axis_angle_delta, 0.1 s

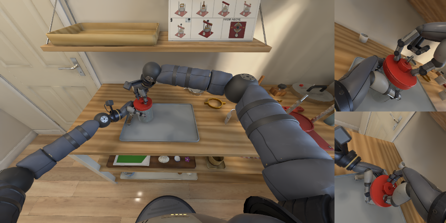R 613 54 156, 0 -1 -100, 84 55 0, 40, tips 15 19 124, 24 74 125, 6 74 126, -10 40 66, -21 39 60. L 615 58 86, 1 -94 -34, -100 -1 0, 89, tips 14 7 124, 21 -97 126, 4 -97 126, -13 -96 122, -28 -93 108. Camera 129 -12 555, 68 -10 -72, -15 -99 0

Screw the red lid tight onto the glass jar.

right position: 0.1 0.0 -0.2; rotation: 0.27 -0.02 0.96 1.9; gripper: 3.2; thumb: 0.0 0.4 0.0; index: 0.0 -0.5 0.0; middle: 0.0 -0.6 0.0; ring: 0.0 0.0 0.0; little: 0.0 0.0 0.0
left position: 0.0 0.0 0.0; rotation: -0.65 0.76 -0.01 0.1; gripper: 7.4; thumb: 0.0 -3.2 0.3; index: 0.0 1.5 0.2; middle: 0.0 1.6 -0.1; ring: 0.0 0.6 0.0
